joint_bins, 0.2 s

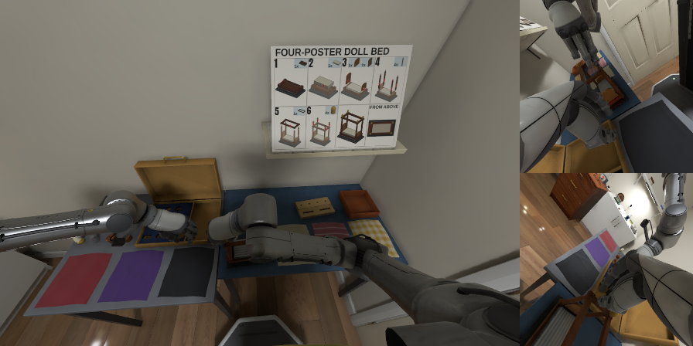R joints 31 19 -63 133 30 -83 -9, 398 91 225, 29 2 -96, -8 100 0, 4, tips 17 40 135, 26 63 136, 6 59 135, -11 46 61. L joints 42 78 -73 129 88 -36 -39, 430 252 167, 0 -1 -100, -3 100 -1, 28, tips 15 -29 134, 25 -73 136, 6 -73 135, -11 -74 131. Torso joints 863. Base. Head -4 45. Camera 136 -3 784, 70 -5 -71, -7 -100 0

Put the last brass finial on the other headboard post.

127 128 127 128 127 129 128 0 128 128 128 128 128 128 128 128 128 128 128 128 128 128 128 128 128 128 128 69 128 128 128 128 128 128 128 128 128 128 128 128 128 128 128 128 128 128
